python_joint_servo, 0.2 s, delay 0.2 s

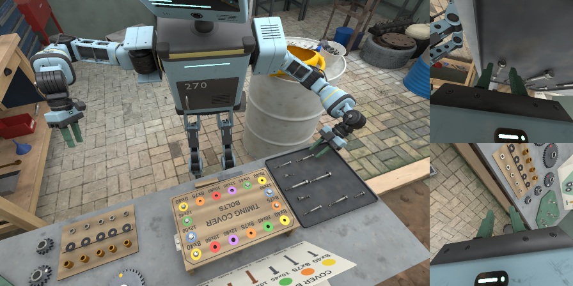R joints 100 110 -73 129 89 -71 120, 344 -498 267, 43 0 -90, 89 -16 42, 33. L joints -3 53 24 96 -86 87 95, 328 473 38, 16 -61 -78, 96 27 -1, 36. Torso joints 463. Base. Camera 886 -35 838, -64 5 -77, 10 99 -2
right.servo_j([1.748, 1.924, -1.268, 2.256, 1.562, -1.240, 2.097])
right.gripper.move(0.033)
left.servo_j([-0.054, 0.919, 0.420, 1.674, -1.494, 1.522, 1.666])
left.gripper.move(0.036)
torso.move(0.463)
base.move(0.000, 0.000, 0.000)

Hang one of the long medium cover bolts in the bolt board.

left.servo_j([-0.035, 0.894, 0.388, 1.658, -1.524, 1.506, 1.649])
